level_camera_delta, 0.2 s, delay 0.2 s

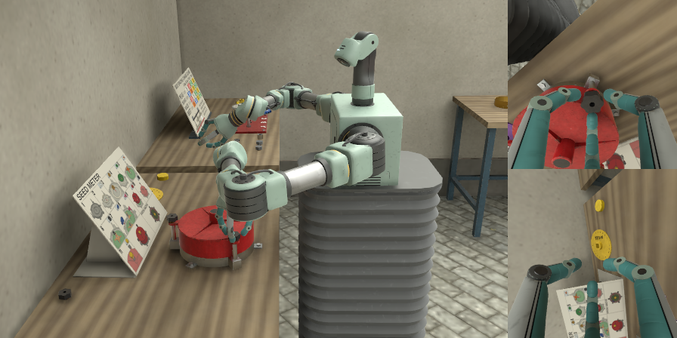R -206 608 1855, -78 58 25, 32 71 -63, 38, tips 0 -27 147, 23 14 146, -23 13 146. L -79 727 1336, 0 100 0, -13 0 -99, 40, tips 0 28 146, 25 -14 147, -24 -14 146. Base. Camera 844, -1 37 93, 100 3 0

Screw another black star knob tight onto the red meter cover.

R500500500500500500499t500500499i500500500m500500500 L500499500499400501483t500489501i489506500m509506501 B500500500
